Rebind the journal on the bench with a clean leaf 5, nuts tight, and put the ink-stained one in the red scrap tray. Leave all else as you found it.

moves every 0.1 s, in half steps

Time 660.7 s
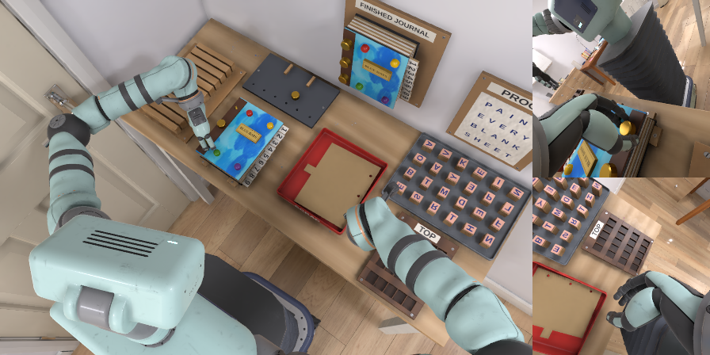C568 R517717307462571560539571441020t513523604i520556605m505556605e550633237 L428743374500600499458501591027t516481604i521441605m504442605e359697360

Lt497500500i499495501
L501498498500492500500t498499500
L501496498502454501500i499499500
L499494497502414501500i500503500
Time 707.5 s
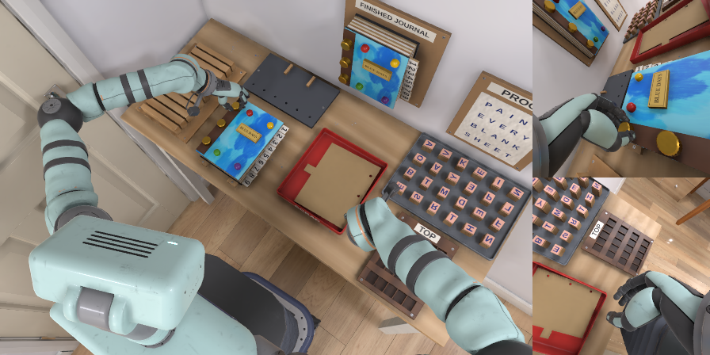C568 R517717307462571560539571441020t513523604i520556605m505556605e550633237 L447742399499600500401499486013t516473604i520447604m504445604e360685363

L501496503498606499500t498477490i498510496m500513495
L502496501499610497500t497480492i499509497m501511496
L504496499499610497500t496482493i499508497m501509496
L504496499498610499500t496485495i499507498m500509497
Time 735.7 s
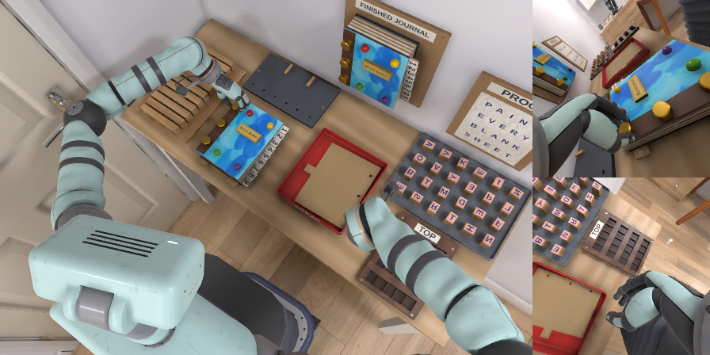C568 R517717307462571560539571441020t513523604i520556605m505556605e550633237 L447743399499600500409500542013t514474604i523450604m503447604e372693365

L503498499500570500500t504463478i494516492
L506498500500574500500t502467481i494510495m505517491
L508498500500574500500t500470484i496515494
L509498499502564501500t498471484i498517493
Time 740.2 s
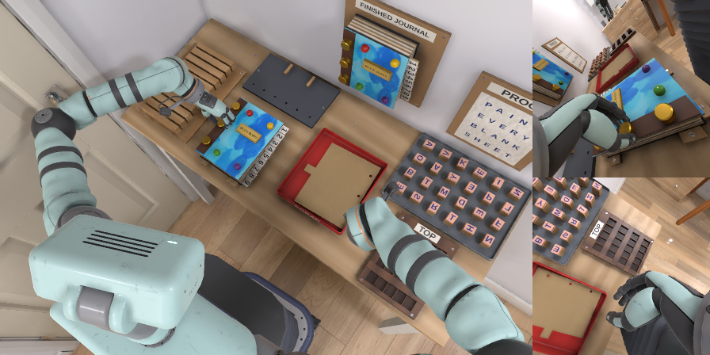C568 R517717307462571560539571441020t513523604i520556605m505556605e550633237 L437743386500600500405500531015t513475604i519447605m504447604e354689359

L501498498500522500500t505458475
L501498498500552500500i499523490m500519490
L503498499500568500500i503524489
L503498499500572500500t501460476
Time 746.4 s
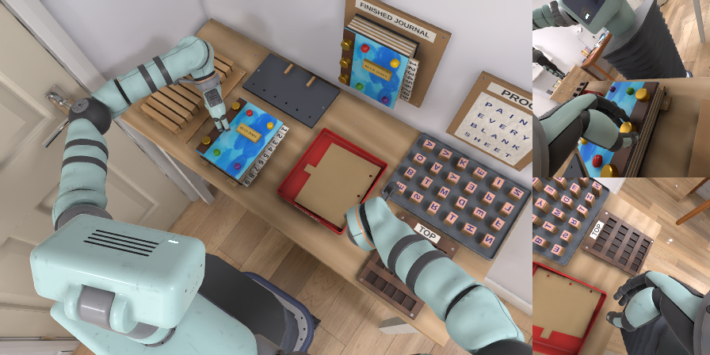C568 R517717307462571560539571441020t513523604i520556605m505556605e550633237 L438742386500600500458500591022t519478605i521444605m505443605e373692366

hold
Lt497501500i500498500
L499496497500490500500t496501500m500499500
L499498497500450500500t496501500
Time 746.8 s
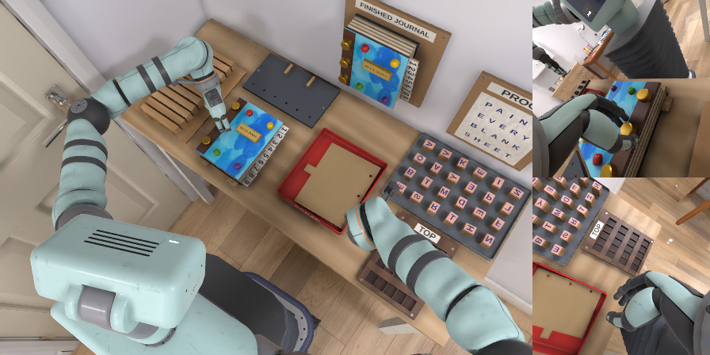C568 R517717307462571560539571441020t513523604i520556605m505556605e550633237 L438742386499600500450500587025t516480605i521442605m505442605e372692366

L499498497500410500500t497501500e430490482
L497498497500394500500
L497498497501402498500
L501496498501442498500t499500500
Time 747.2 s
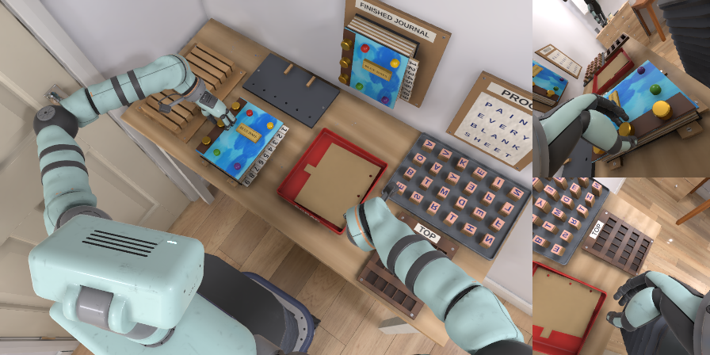C568 R517717307462571560539571441020t513523604i520556605m505556605e550633237 L437742386499600500406499534026t514480605i521441605m505441605e356688360

hold
L503498499
Lt500496500i499504500m500503500
Lt500495500i499505500m500504500
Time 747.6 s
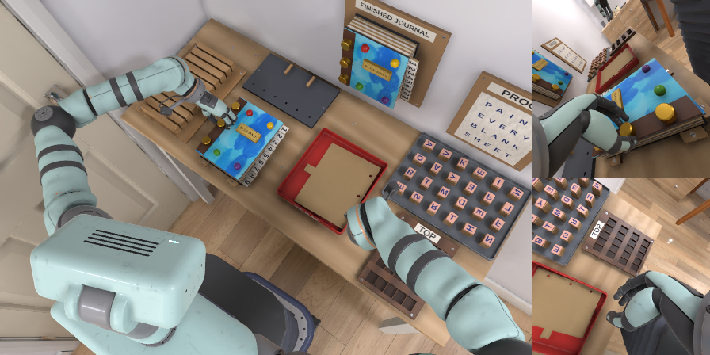C568 R517717307462571559539571441020t513523604i520556605m505556605e550633237 L438743386499600499405500531023t513479605i520443605m505442605e355688360

Lt500495500i500505500m500504500
Lt499500500i500505500m500504500
Lt500501500i500505500m500504500
Lt501489497i499505498m500504498
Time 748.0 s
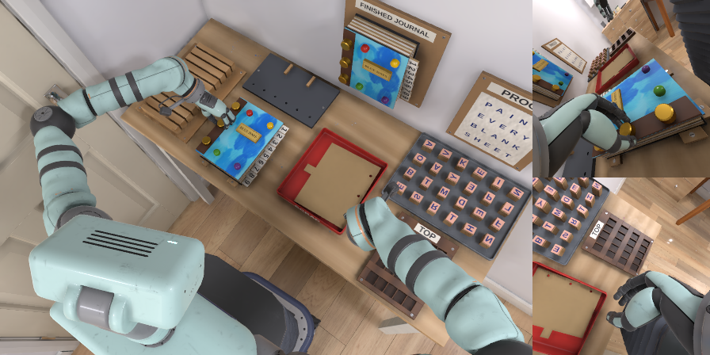C568 R517717307462571560539571441020t513523604i520556605m505556605e550633237 L438742386500600499405500531019t512479605i520448606m505446605e355688360

Lt503471489i498512495m500510495
Lt506458477i497519491m499517491
L499496497501506498500t506457474i497521490m499518490
L501496498500532500500t506458475m500519490
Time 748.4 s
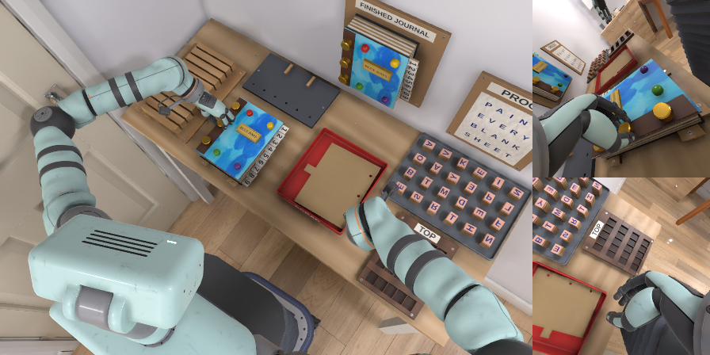C568 R517717307462571560539571441020t513523604i520556605m505556605e550633237 L437743386500600499407500536014t514474604i519448605m503447604e355688360

L503498499502558501500t505460476
L504498501502570501500i500523490
L504498501500574500500t499463478m504517491
L503496499500574500500t495465479i502524489m504514492
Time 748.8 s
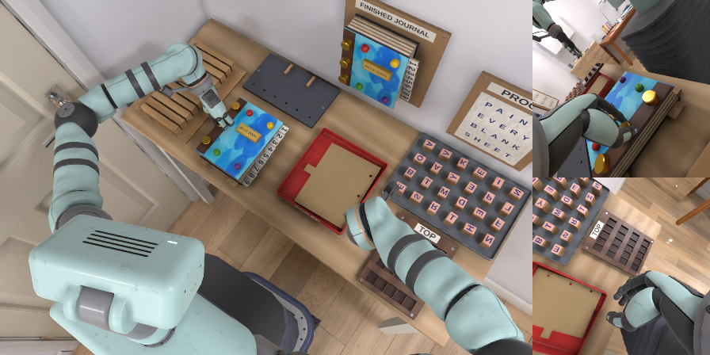C568 R517717307462571559539571441020t513523604i520556605m505556605e550633237 L438743386500600499438501578008t524470603i515446605m500452603e365692364

L501496498502566501500t491468482i501524489m504512493
L501496496501540503500t487471484i501521491m504510494
Lt492473485i501520492m503508495
Lt491475487i502519493m503507496
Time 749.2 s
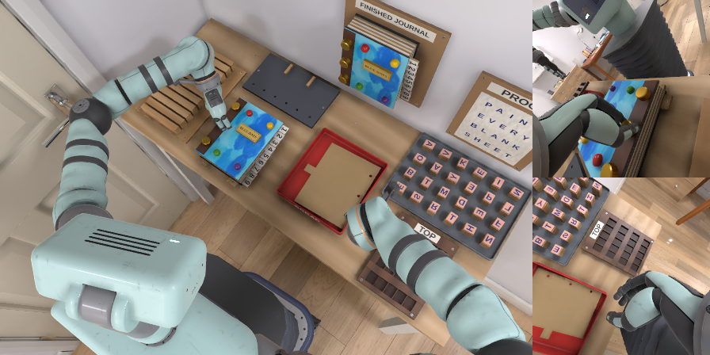C568 R517717307462571560539571441020t513523604i520556605m505556605e550633237 L438743387500600499458501591008t527469602i515445606m502452603e373692366

Lt491476489i503518494m502507496
Lt494483493i501514495m501505497
Lt496495499i499504499m500501499
Lt498500500i499500500m499499500
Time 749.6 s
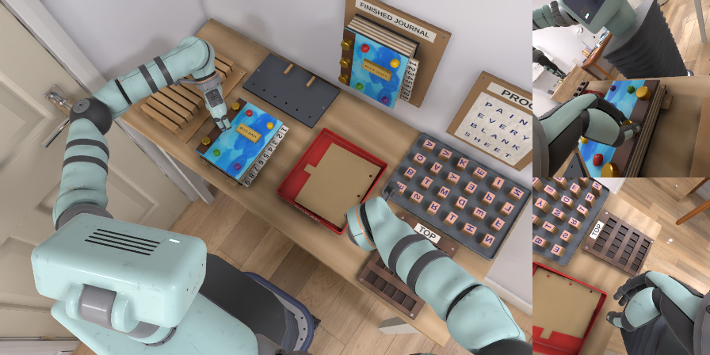C568 R517717307462571560539571441020t513523604i520556605m505556605e550633237 L438743387500600500458500591010t528471603i516445606m503452603e373692366

Lt499501500i499498500m499498500
Lt499501500i499498500m499498500
L497498497t499501500i499497500m499498500
Lt496507501i500494500m500493501
Lt491508501i502495499m501491501
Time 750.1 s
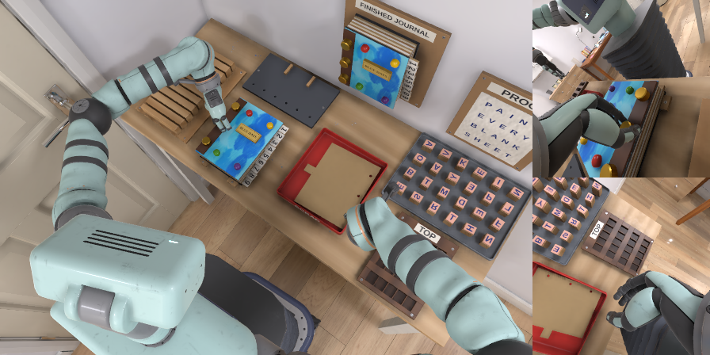C568 R517717307462571560539571441020t513523604i520556605m505556605e550633237 L438743386499600500458500591016t527474603i515441606m502448603e373692366

Lt489507501i503497499m503490501
Lt490503501i503500500m503496501
L501496498500490500500i503502501m502500501
L501496498500450500500t496500500i502503500
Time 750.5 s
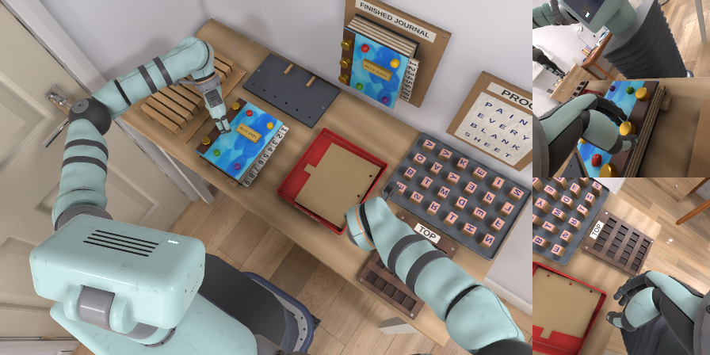C568 R517717307462571560539571441020t513523604i520556605m505556605e550633237 L438743386499600500455500589028t515480604i519439605m505440605e373692365

L499496497500410500500t498500500i501502500e426490481
L497496497503394499500
L497494497501402498500
L499494497499442497500
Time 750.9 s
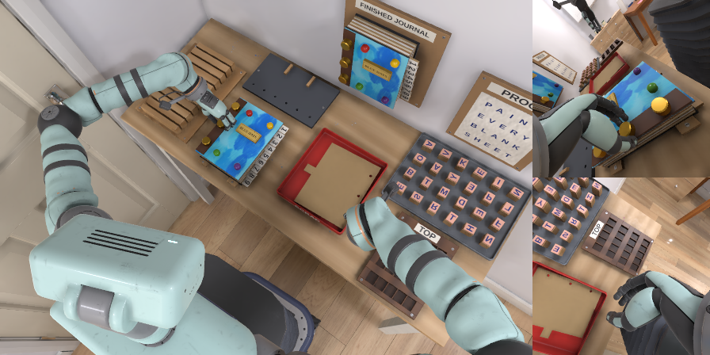C568 R517717307462571560539571441020t513523604i520556605m505556605e550633237 L437743386499600500411499546026t513480604i520441605m505441605e356689360

hold
hold
Lt499497500i500504500m500503500
Lt499495500i500505500m500505500
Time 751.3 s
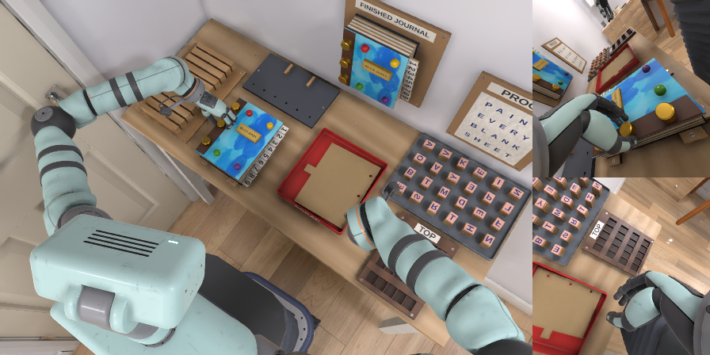C568 R517717307462571559539571441020t513523604i520556605m505556605e550633237 L438743386500600499405500531025t513480604i520441606m505442605e355688360

Li500506500m500502500
Lt500501500i500506500m500500499
Lt500498500i500501500m500503499
Lt502480494i499508497m500511496
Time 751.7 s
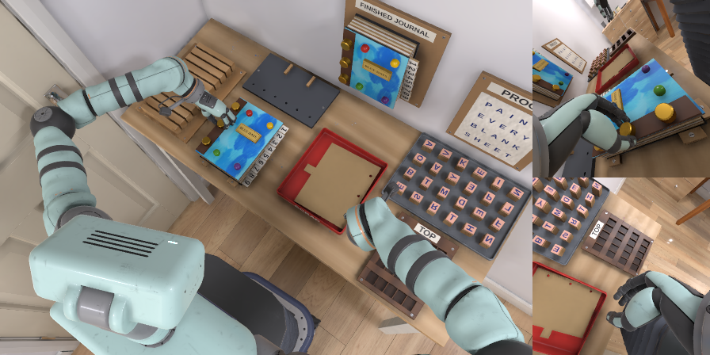C568 R517717307462571560539571441020t513523604i520556605m505556605e550633237 L438742386500600499405500531022t512479605i520447606m505442605e355688360

Lt504464484i497516493m499518493
L501496498t506458476i497522490m499520490
L501496498502506501500m499518491
L503496499502532501500t505460476i499523489m500519490
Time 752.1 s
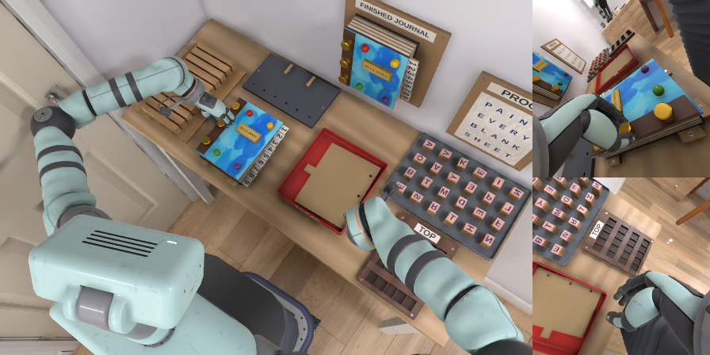C568 R517717307462571560539571441020t513523604i520556605m505556605e550633237 L437743386500600500406500533015t514475604i515447605m504447604e355688360

L503496499500558500500i501524489
L501498498500570500500
L501498498500574500500t500462478i499522490m499518491
L499498496502574501500t496465481i497520491m499516492
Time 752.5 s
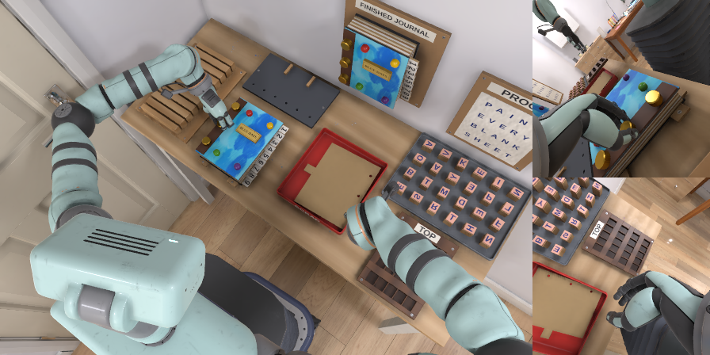C568 R517717307462571559539571441020t513523604i520556605m505556605e550633237 L438743387500600499432501573012t521473604i521448605m503449604e365692364

L499498496502566501500t493468483i496518492m501513493
L501498498499540502500t491471486i495515494
Lt487474487i494512495m502511494
L499498496502504501500t486476488i496514495m502511494
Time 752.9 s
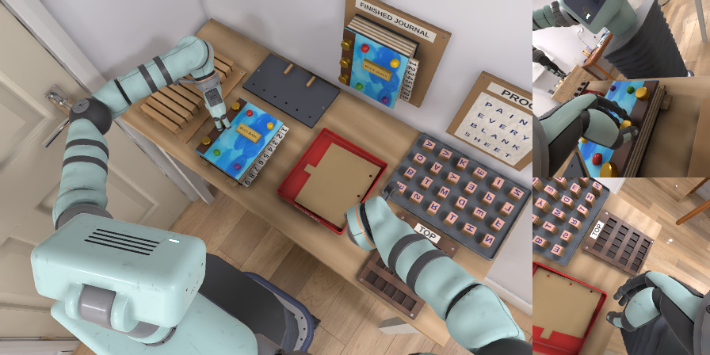C568 R517717307462571559539571441020t513523604i520556605m505556605e550633237 L438743387500600499458501591010t523472603i522447605m503450604e373692366

Lt486476488i496513495m502510494
Lt485477489
Lt492483493i497509497m502507496
L500498494t497495499i499503499m501502499
